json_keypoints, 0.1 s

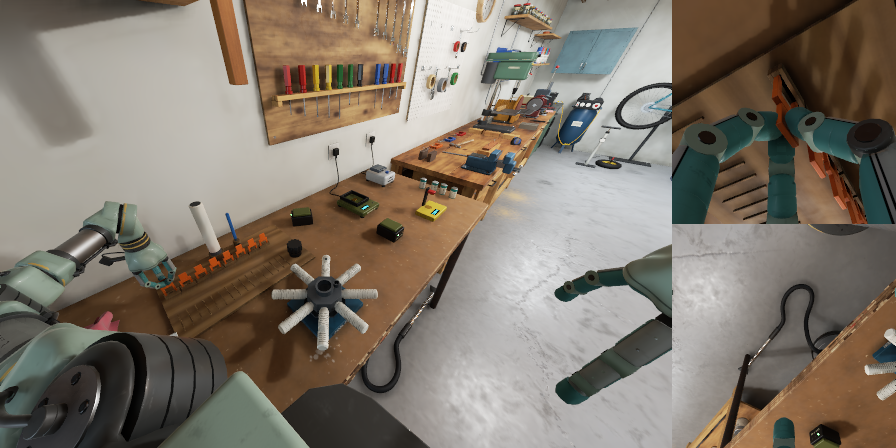R 365 -115 374, 0 0 -100, 0 100 0, 142, tips 0 -82 147, 71 41 147, -71 41 147. L 123 752 80, 0 0 -100, 11 99 1, 0, tips 0 9 146, 5 -5 145, -5 -5 146. Base. Head 38 36. Camera 93 57 631, 64 49 -59, 61 -79 0
{"right": {"points": [365.6, -114.8, 494.3, 365.0, -195.9, 374.3, 365.3, -33.8, 374.3], "thumb": [0.0, -81.8, 146.7], "index": [70.7, 40.8, 146.7], "middle": [-70.7, 40.8, 146.7]}, "left": {"points": [122.9, 751.7, 200.3, 124.5, 762.2, 80.3, 122.3, 742.4, 80.2], "thumb": [0.0, 9.2, 145.8], "index": [4.6, -5.1, 144.9], "middle": [-4.9, -4.8, 145.7]}, "base": [0.0, 0.0, 0.000], "head": [0.661, 0.630]}

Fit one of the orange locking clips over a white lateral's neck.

{"right": {"points": [365.5, -115.3, 494.3, 365.0, -196.3, 374.3, 365.4, -34.2, 374.4]}, "left": {"points": [134.6, 729.6, 235.5, 139.6, 763.3, 115.6, 130.5, 696.8, 115.4], "thumb": [0.0, -23.9, 120.0], "index": [-30.9, 17.4, 105.4], "middle": [30.7, 17.6, 105.5]}}
